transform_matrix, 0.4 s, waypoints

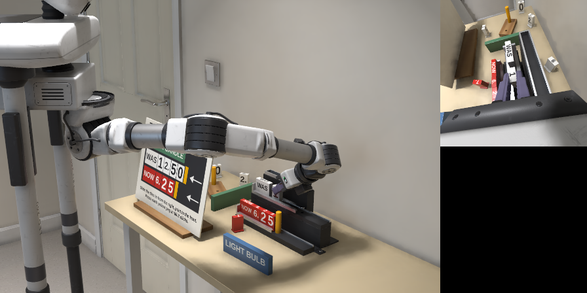R 736 131 109, -49 61 -63, 78 63 0, 13. Base. Camera 617 -1460 753, -3 95 -31, 100 3 0
matrix: -0.394 0.780 -0.487 0.736 0.487 0.626 0.609 0.131 0.780 0.003 -0.626 0.109; gripper: 0.013
base: 0.000 0.000 0.000

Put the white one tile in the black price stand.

matrix: -0.393 0.781 -0.486 0.727 0.488 0.625 0.609 0.142 0.779 0.002 -0.627 0.106; gripper: 0.028
